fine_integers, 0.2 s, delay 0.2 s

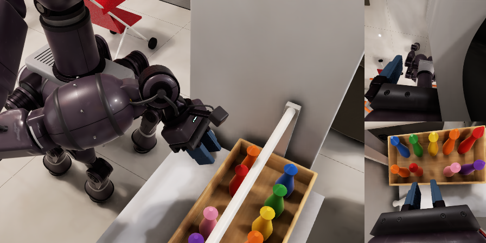R 732 -271 166, 60 7 -80, 12 -99 1, 25. L 523 86 297, 0 0 -100, 0 -100 0, 94. Camera 927 -657 731, -37 56 -74, 84 54 -1
73178,-27140,16636,-29447,-1812,-9881,2474,52298,8598,29750,31413,10,7,9400

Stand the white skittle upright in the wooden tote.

71774,-25137,15728,-28810,-6004,-8828,6374,52301,8604,29740,31413,9,4,9400
